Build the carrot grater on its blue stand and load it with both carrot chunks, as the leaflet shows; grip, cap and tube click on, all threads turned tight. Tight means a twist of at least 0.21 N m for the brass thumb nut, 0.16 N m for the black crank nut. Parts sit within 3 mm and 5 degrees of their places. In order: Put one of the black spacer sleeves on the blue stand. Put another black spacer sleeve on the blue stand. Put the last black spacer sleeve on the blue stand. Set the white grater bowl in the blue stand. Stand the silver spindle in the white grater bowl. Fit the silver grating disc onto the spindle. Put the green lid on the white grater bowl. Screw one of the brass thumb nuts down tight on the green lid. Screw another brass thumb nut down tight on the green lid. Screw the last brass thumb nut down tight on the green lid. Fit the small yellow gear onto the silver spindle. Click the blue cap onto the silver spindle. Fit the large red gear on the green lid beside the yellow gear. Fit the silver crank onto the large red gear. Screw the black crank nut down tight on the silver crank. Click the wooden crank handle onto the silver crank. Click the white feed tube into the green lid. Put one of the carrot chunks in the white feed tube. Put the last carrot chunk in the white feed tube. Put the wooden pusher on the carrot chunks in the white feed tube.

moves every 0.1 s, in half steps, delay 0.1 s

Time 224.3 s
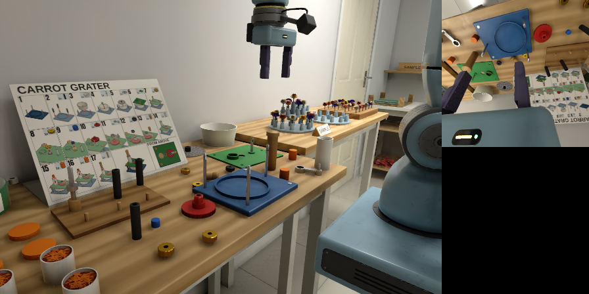C516 R526510408500600500433500426072e601433390

hold
R486508493498500499500
R465522484496500495500
R440540471496500492500
R421556459494500491461
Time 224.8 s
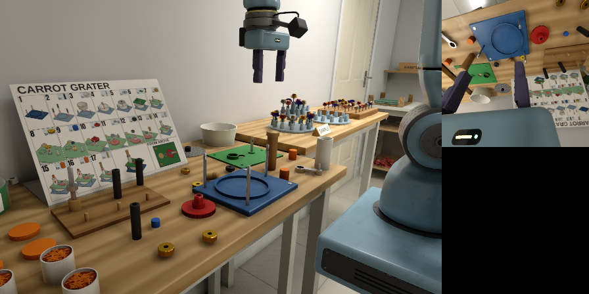C516 R519515405503600498433500426072e592433394

R410564454491500492500
R409564456490500491500
R410568454490500491500
R410572454492500490500
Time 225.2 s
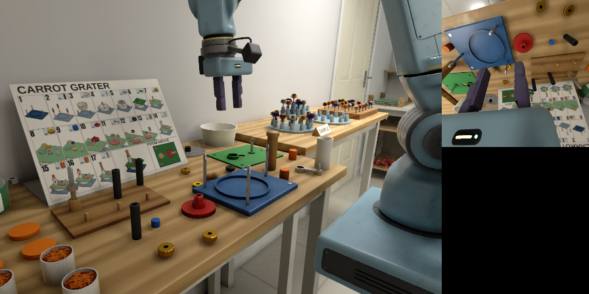C516 R499529395511599491433500426033e566441401

R414570456492500490500
R411572457491500492500
R411574457491500492500
R416572456491500492500
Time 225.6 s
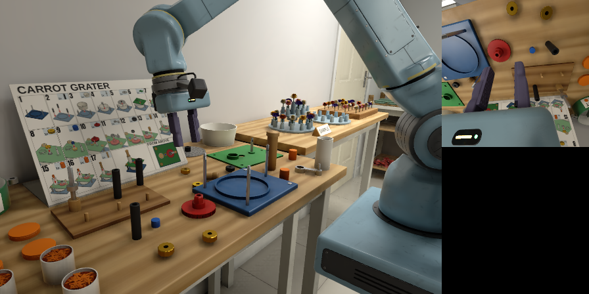C516 R480545386518597484433501426033e542456402

R417574459491500492500
R422572462491500492500
R435560468493500493500
R452546475495500497500
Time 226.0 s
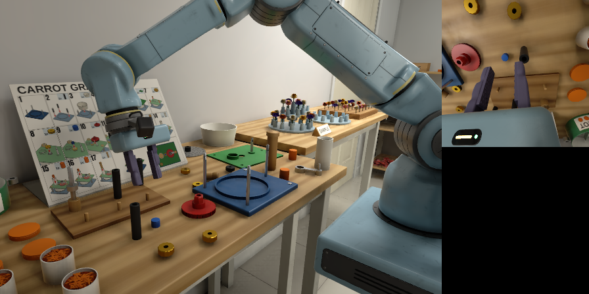C516 R464560378525594478433501426033e523476400

R471528485
R489510495
R497500501500500500500
hold
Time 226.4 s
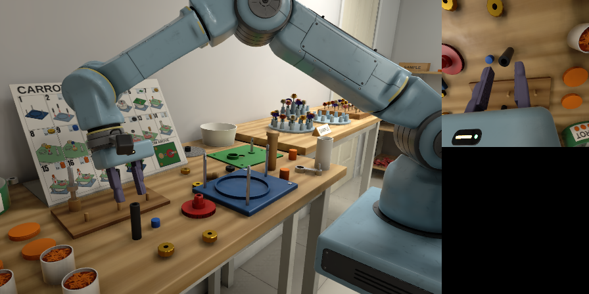C516 R460563376525594477433500426033e520481399

hold
R504516501
R512540501498500499500
R516550501
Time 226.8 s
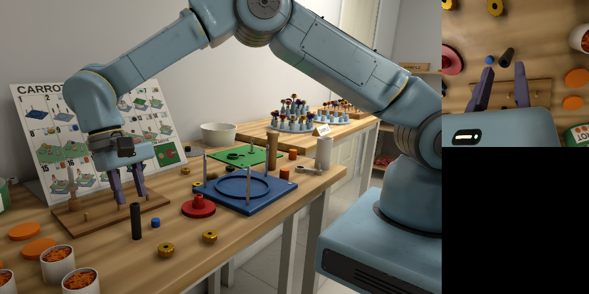C516 R461567376526594477433500426033e519482399

R516540498
R511526498
R504512498
hold
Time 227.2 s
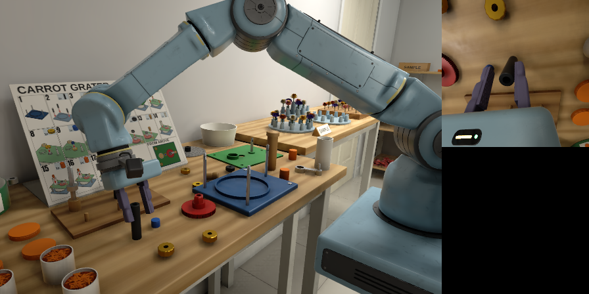C516 R463573376526594477433500426033e518483400

R500500500500500500476
hold
hold
hold
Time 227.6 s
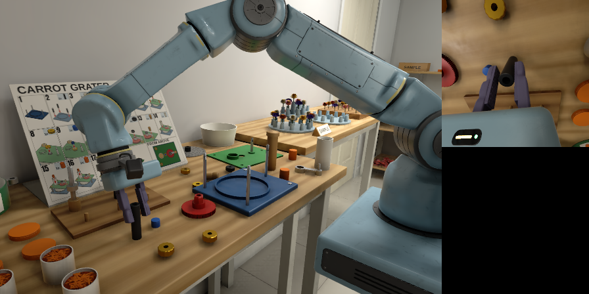C516 R463573376526594477433500426017e518483400

hold
hold
hold
hold
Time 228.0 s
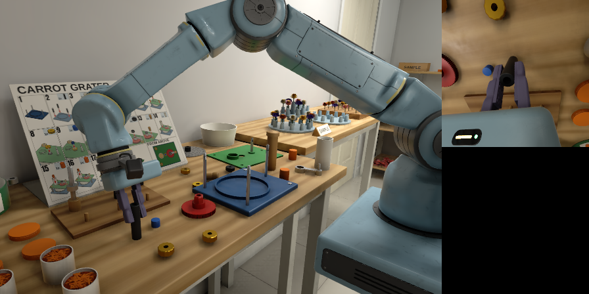C516 R463573376526594477433500426016e518483400

R514476507
R534454518
R561440534
R587438547
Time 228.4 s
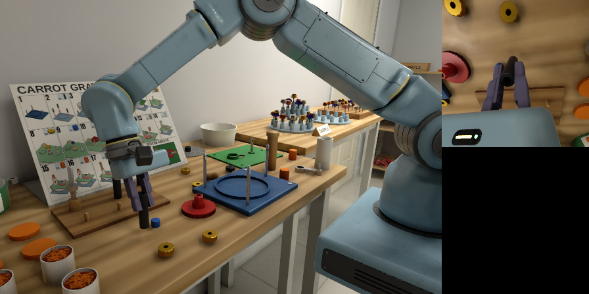C516 R470565379526594477433500426016e525474402

R600438553
R607440555
R609444557
R610448559
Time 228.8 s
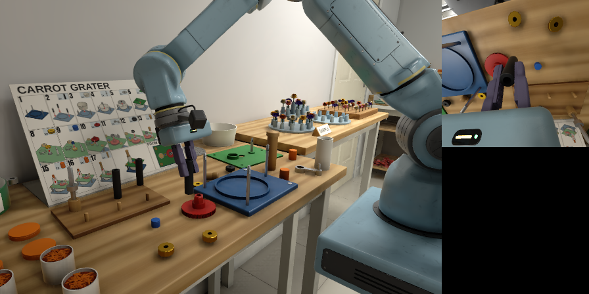C516 R493553391525594477433500426016e545455408

R608454558498500499500
R603460555
R583470541
R559480530
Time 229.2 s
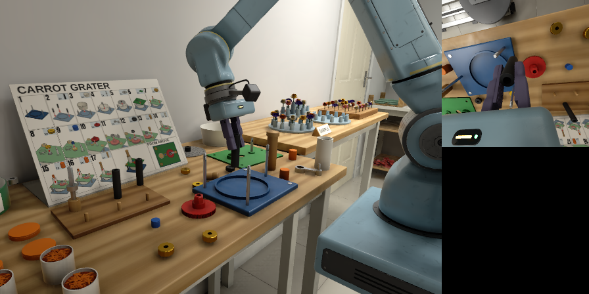C516 R515544402525594476433499426016e564444409

R532490517
hold
hold
hold
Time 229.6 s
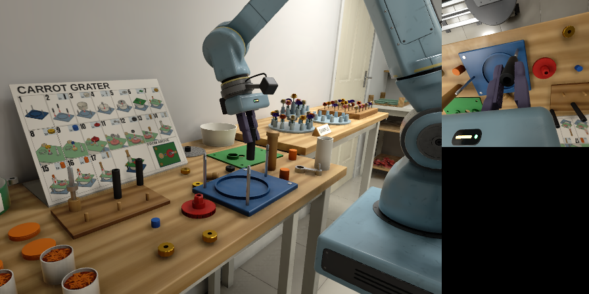C516 R519543404526594477433500425016e567442409

R497506501
R498514499501500498500
R498516499
R498516499
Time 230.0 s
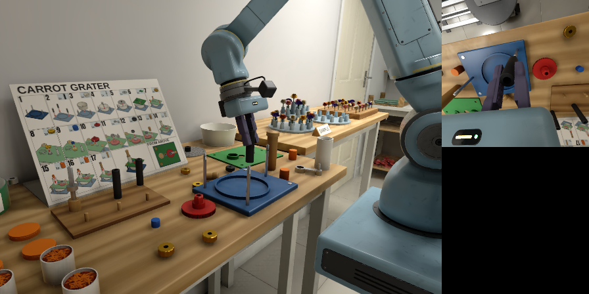C516 R518545404527594477433501425016e565443409

R500514500
R500512500
hold
R500502500
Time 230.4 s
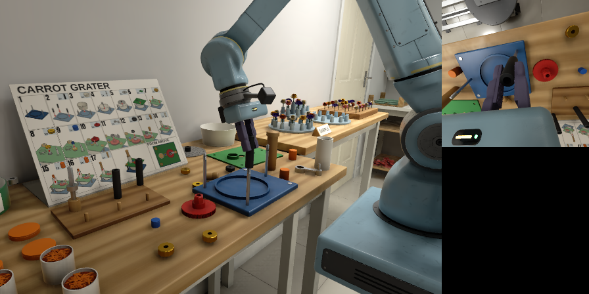C516 R518547404527594477433501425016e564444410

hold
hold
R500524500502500501500
R500546500
R500560500
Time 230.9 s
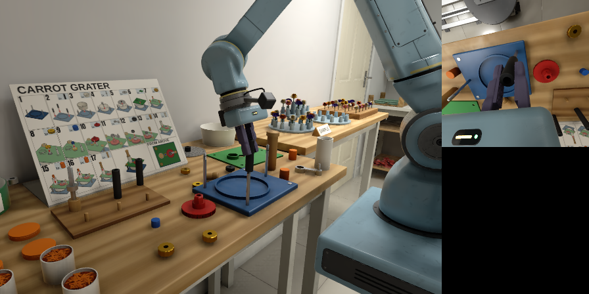C516 R518553404526594478433501425016e561445411

R500562500
R500562500e460528524
R500560500
R502548501
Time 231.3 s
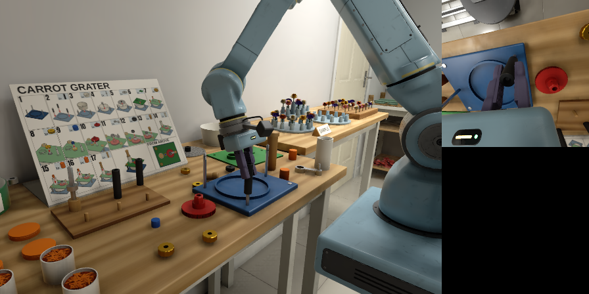C516 R518566404526594477433501425016e552452416

R500530500502500501513
R500514500
hold
R500500500
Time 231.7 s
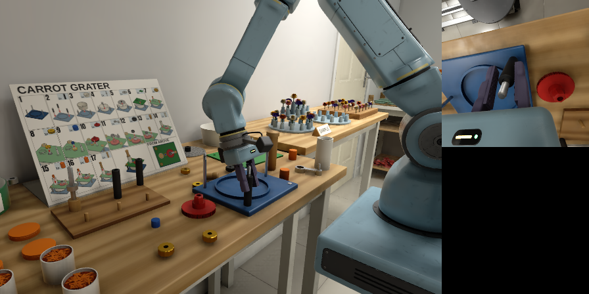C516 R518570404526594478433501425029e549454416

hold
hold
R491474503
R483450508
R479434513
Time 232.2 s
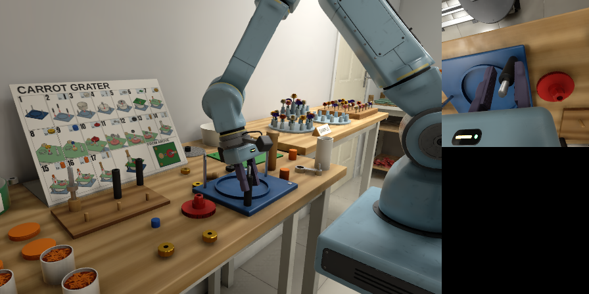C516 R517567404526594478433501425029e552451415

R478434514
R467448514500506500500
R449466511500512500500
R420486511498520499500
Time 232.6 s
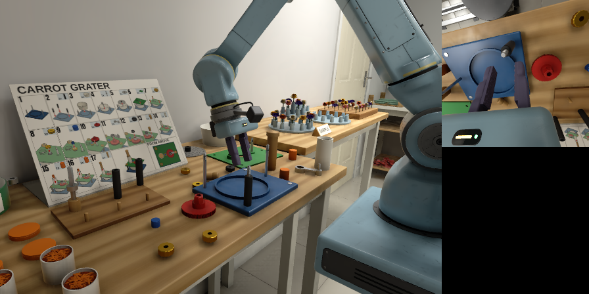C516 R511554407525594478431501428029e555449414

R396496512499526502504
R383504513499532502500
R380508513500532500500
R380510513500532500500
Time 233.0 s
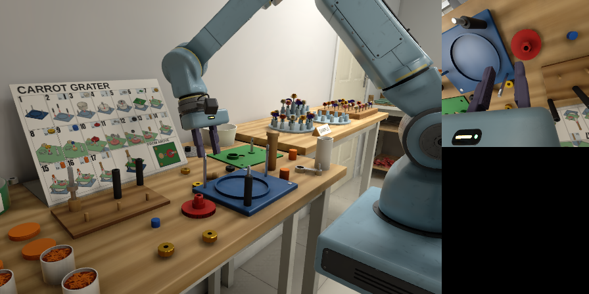C516 R488553410520594472418500443033e542460417

R377514514502534501500
R378516512501534503500
R378520512499532502500
R388522512499530502500
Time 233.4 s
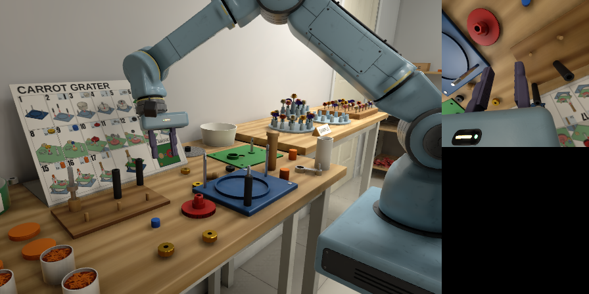C516 R462556413512594468406501465033e526477417

R403520512501526503500
R418516510501522503500
R435518507502516501500
R462512503502510501500
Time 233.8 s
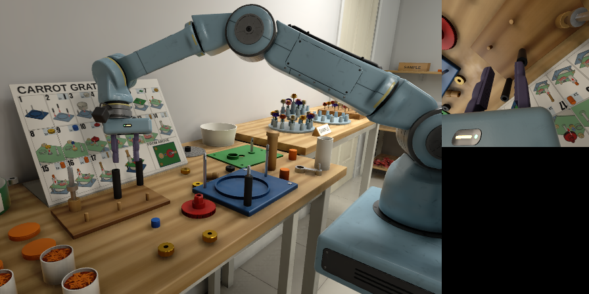C516 R442560416506594467402500482033e515495415

hold
hold
hold
R502492508486516500500
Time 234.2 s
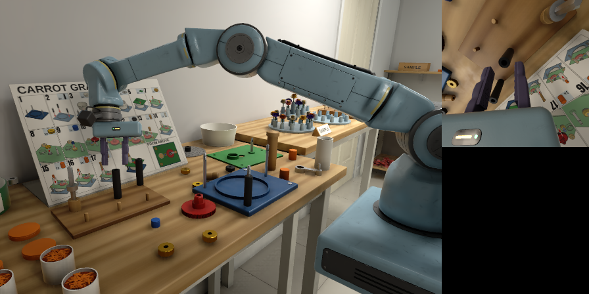C516 R439561416505594467401500485033e514497415

R506486516472534498500
R509498523467542499500
R507518514467542502500
R507538497477530502500
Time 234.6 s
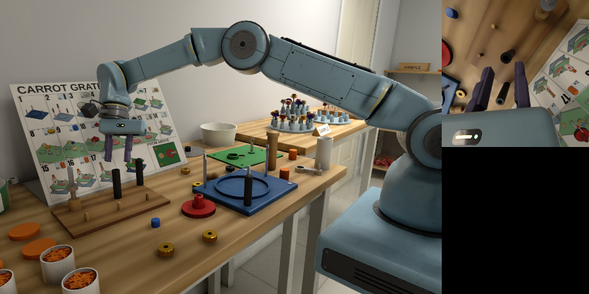C516 R440560419495586449401500510033e519494425

R505548479489514502500
R502546472
R502532479498502499477
R502516489500500500500
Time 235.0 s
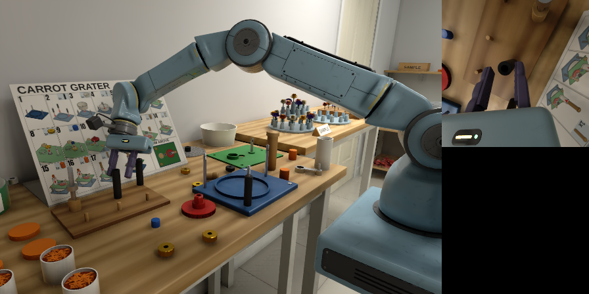C516 R441570416488581443402500520033e519495426

hold
hold
hold
hold
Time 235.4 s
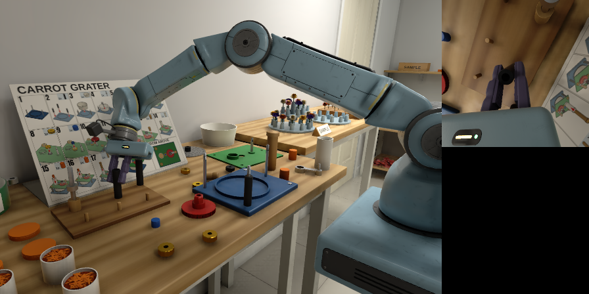C516 R441571415488581443402500520016e519495426

hold
hold
R502478501
R509456501
R535444509
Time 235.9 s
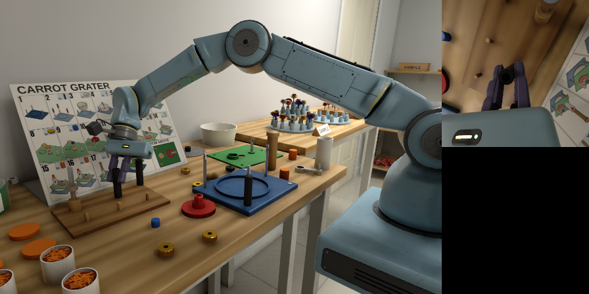C516 R441568415488582443402500520016e520492426

R565442518e556422521
R591440525498500499500
R604444529
R610448531
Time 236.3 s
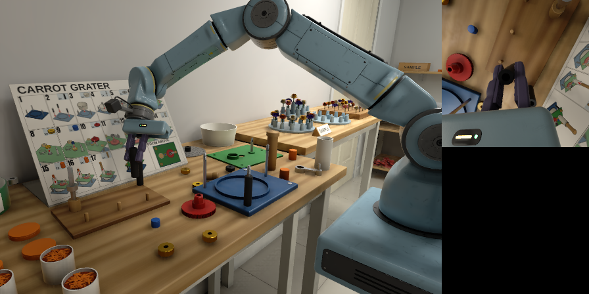C516 R457555419488581443402500521016e535473430

R614452531
R612458530498500499500
R603466526
R585476524
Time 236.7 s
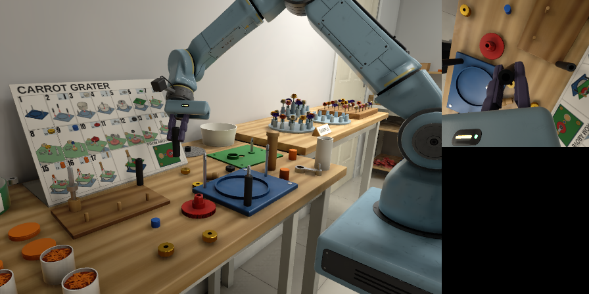C516 R480546425488581443402500521016e553458431

R563486518500500500500
R530494508
hold
hold
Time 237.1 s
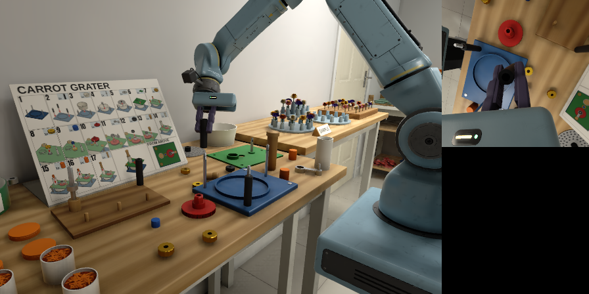C516 R492543427487581443402499521016e559454431

hold
R500506500
R500512500503500499500
R500516500
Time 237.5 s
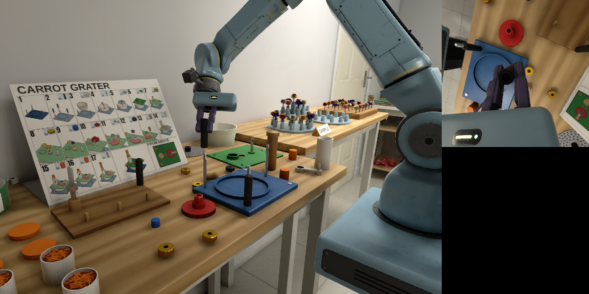C516 R492544427488581443402500521016e559454431

R500514500
R500514500
R500512500
R500508500
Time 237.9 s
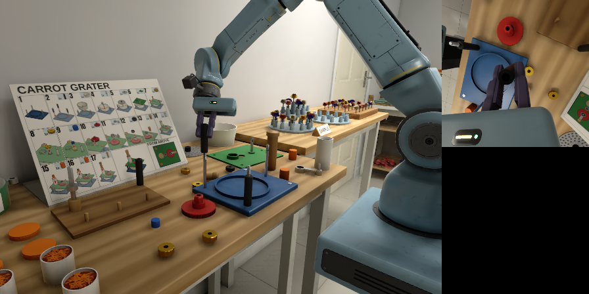C516 R492547427488582444402500521016e557455432

hold
hold
hold
R500522500
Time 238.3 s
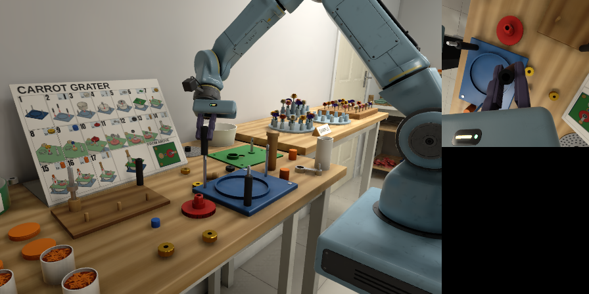C516 R492547427488582444402500521016e557455432

R500544500
R498560499
R500566500502500501500
R500562500
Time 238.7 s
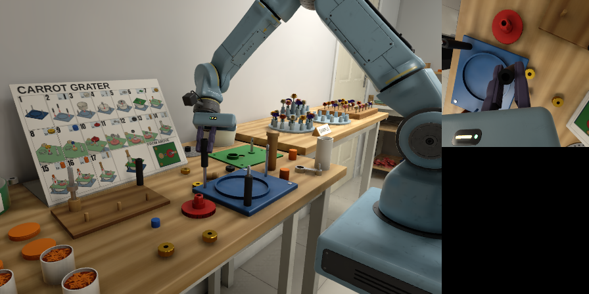C516 R492559427488582444402499521016e553461436

R498558499
R498548499
R498530499500500500513
R498516499
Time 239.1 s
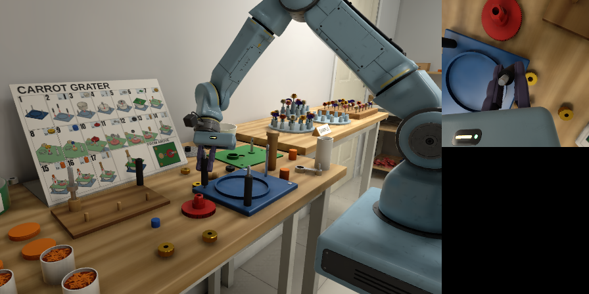C516 R492569427487582444402499521018e549466439

R497506501
hold
hold
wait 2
R502474516
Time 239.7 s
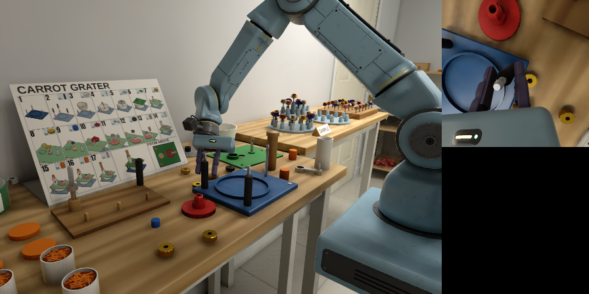C516 R491570427487582444402499521029e548466439

R502452533
R501446537
R492456533503498499504
R460470524508490498500
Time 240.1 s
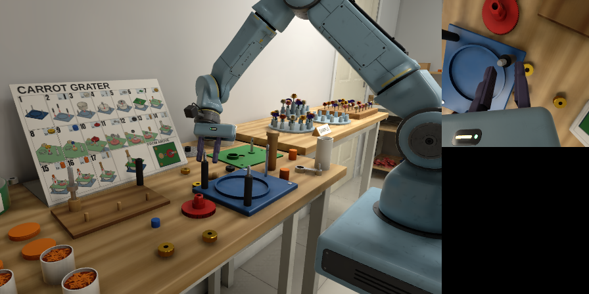C516 R491561434488582444402499520029e552463438

R425482515514482497500
R400498509517476497500
R388506512518474498500
R391514511517476500500
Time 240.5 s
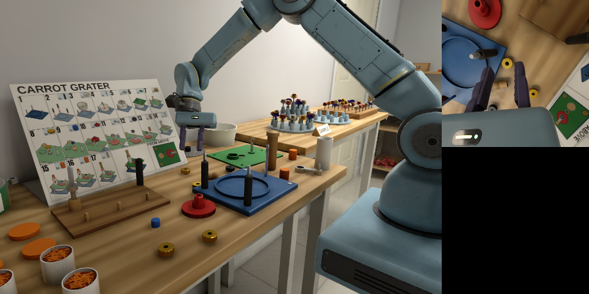C516 R475557438497588452400500506033e538473435

R402520509517478500500
R412522508516480501500
R426522506513482502500
R445520504511488502500
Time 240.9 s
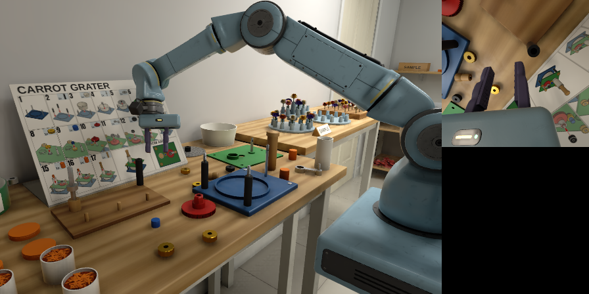C516 R454561440504593463401500490033e523491430

R473512501
R492502502502498501500
hold
hold
